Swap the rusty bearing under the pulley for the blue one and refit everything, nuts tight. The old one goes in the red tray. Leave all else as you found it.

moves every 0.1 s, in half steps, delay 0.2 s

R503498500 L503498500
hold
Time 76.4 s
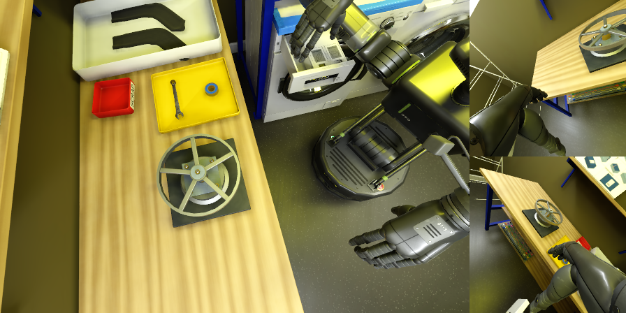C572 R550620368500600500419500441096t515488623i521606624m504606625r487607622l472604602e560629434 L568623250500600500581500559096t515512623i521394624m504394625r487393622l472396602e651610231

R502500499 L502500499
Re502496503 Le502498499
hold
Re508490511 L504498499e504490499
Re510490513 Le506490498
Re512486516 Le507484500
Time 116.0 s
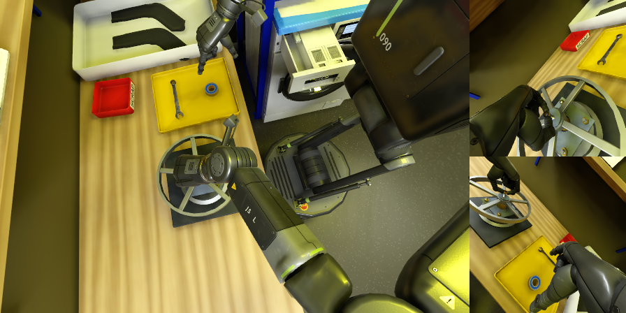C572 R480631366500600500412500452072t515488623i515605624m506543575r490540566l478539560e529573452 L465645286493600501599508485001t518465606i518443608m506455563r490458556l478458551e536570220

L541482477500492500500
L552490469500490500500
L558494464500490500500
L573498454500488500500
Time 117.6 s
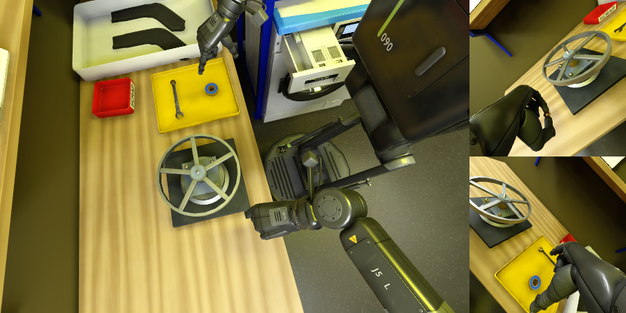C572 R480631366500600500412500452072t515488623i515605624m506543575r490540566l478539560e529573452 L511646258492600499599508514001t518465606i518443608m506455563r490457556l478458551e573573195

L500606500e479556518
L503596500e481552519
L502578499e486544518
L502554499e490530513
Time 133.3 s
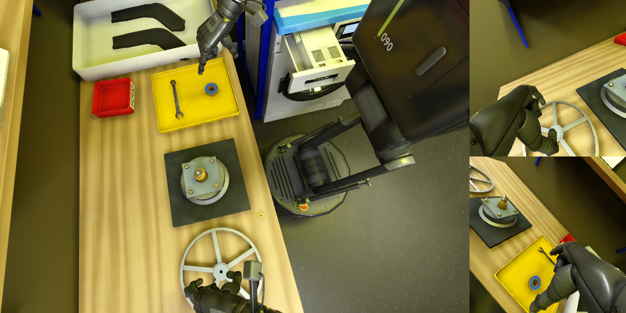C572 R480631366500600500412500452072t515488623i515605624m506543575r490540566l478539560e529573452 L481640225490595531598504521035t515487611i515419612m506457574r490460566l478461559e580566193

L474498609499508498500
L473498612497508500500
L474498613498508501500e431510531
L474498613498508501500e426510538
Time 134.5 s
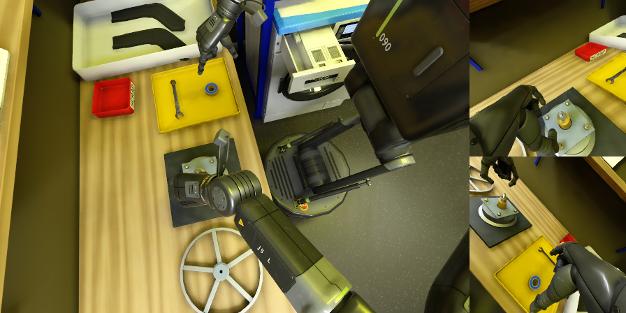C572 R480631366500600500412500452072t515488623i515605624m506543575r490540566l478539560e529573452 L467640282496595530600502507035t515487611i515419612m506457574r490460566l478461559e545570211

L498522514
L501514504
hold
hold
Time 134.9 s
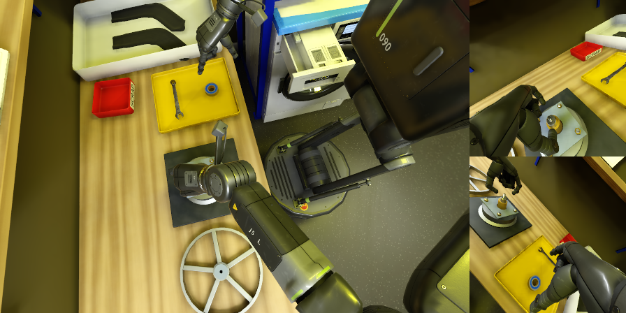C572 R480631366500600500412500452072t515488623i515605624m506543575r490540566l478539560e529573452 L465644287496596529600502506035t515487611i515419612m506457574r490460566l478461559e540574216

hold
hold
hold
L502498496
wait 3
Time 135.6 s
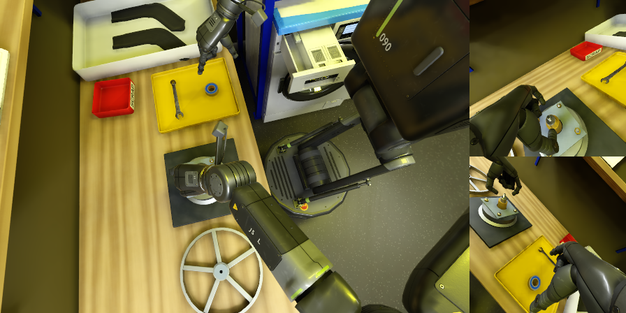C572 R480631366500600500412500452072t515488623i515605624m506543575r490540566l478539560e529573452 L465644287496595529600503505035t515487611i515419612m506457574r490460566l478461559e540575216

L502510499t501497497i501503496
L503524498t500493500i501507499m500500499r500499499l501500499
L503544498t500499498i500501498m500499500r500499500l501500500
L503552498t500495500i501506499m500500499r500500499l500500499
L503548498t501487497i502513495m500500497r500500497l500500498e499528508
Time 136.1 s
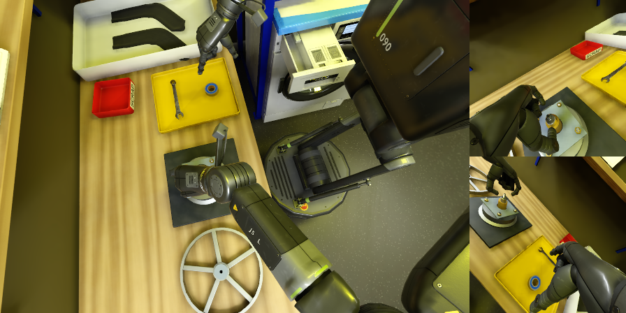C572 R480631366500600500412500452072t515488623i515605624m506543575r490540566l478539560e529573452 L465647287496595529600502505030t516484609i516422609m506457574r490460566l479461559e540576216

L503536498t500499499i500500499m500500501r500500501l500500501e499516506
L504520499t500506499i499492500
Lt500510499i499490501
Lt500505499i499496500
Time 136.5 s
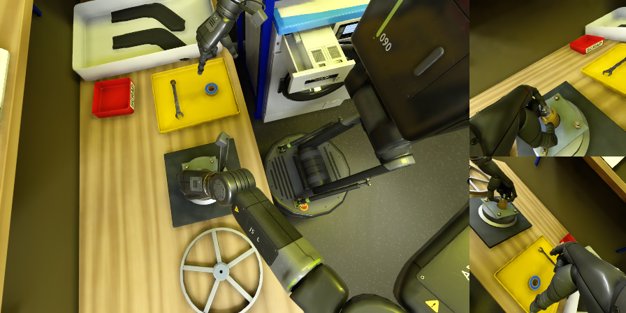C572 R480631366500600500412500452072t515488623i515605624m506543575r490540566l478539560e529573452 L466656286496595530600502505018t516477608i517430607m506457572r490460564l479461558e540581218

Li500499500m500500502
Lt500499500
Lt501495499i501505500
Lm500500501
Lt501495500
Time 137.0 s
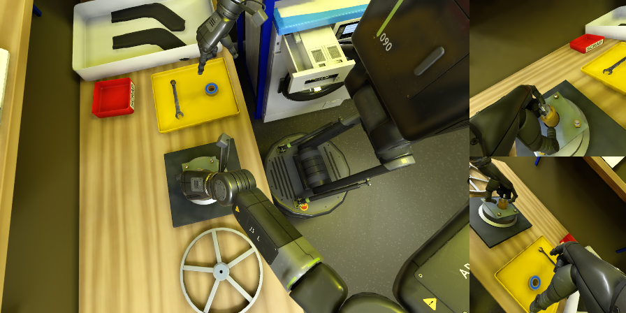C572 R480631366500600500412500452072t515488623i515605624m506543575r490540566l478539560e529573452 L466657286496595529600503506031t516485607i516421608m506457573r490460566l479461560e540582218

Lt500496500i500505500
Lt500497500i500505500
Li500505500
Li501505500
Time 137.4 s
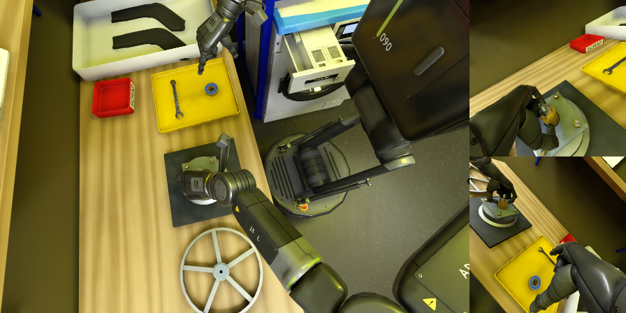C572 R480631366500600500412500452072t515488623i515605624m506543575r490540566l478539560e529573452 L466657286496595529600503506023t517480607i517426608m506457573r490460566l479461560e540582218

Lt500497500i500501500
hold
Lt500499499i500503498r500500499l500500499
Lt500496498i501507497m500500498r500500497l500500498
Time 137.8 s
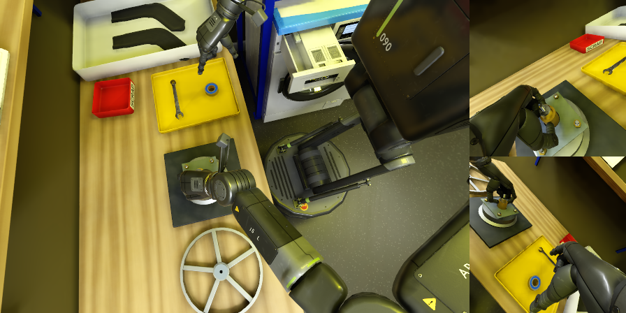C572 R480631366500600500412500452072t515488623i515605624m506543575r490540566l478539560e529573452 L466657286496595529600503506018t517477607i517432608m506457573r490460566l479461560e540582218

Lt501492497i502510496m500500497l501500497
Lm500500497r500500497
Lt501491498i502510497m500500497r500500497l501499497
Lm500500497r500500497
Lm500500497r500500497l500500498
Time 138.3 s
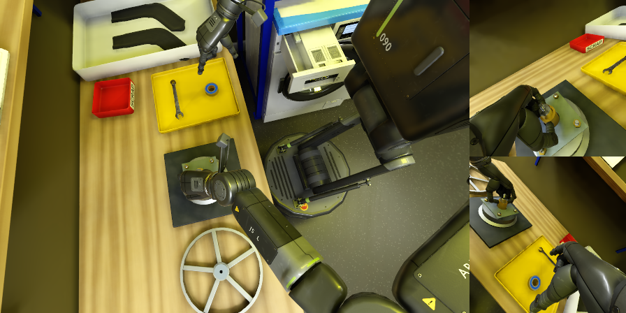C572 R480631366500600500412500452072t515488623i515605624m506543575r490540566l478539560e529573452 L466657286496595529600502506016t517476606i517432607m506457571r490460563l479461557e540582218

Lt501491497i501510496m500500497r500500497l500500498
L501498502
L500486500m500500497r499499497l500499498
L500468500t501492497i502509496l500499498
